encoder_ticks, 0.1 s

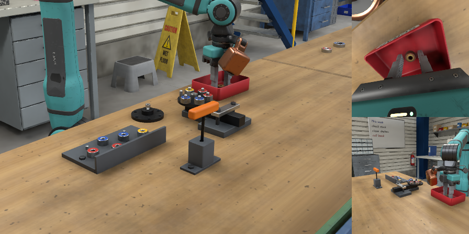R joints -26 -7 113 0 74 40, 525 225 21, 0 0 -100, 24 97 0, 36. Camera 1378 -882 483, -63 68 -38, 73 69 1
1753,1970,3334,2046,2886,2504,36

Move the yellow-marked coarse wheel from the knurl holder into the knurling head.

1753,1968,3322,2046,2900,2504,36
